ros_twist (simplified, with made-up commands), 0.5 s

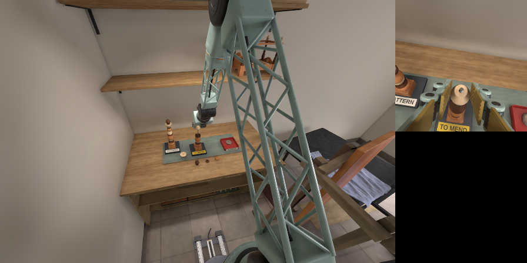R 905 -3 296, 64 0 -77, 0 -100 0, 41. Base. Camera 64 191 934, 76 -17 -63, -22 -98 0

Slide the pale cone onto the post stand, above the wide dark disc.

twist: {linear: {x: 0.000, y: 0.000, z: -0.123}, angular: {x: 0.00, y: 0.00, z: 0.00}}
gripper: {position: 0.031}
cmd_vel: {linear: {x: 0.000, y: 0.000}, angular: {z: 0.000}}
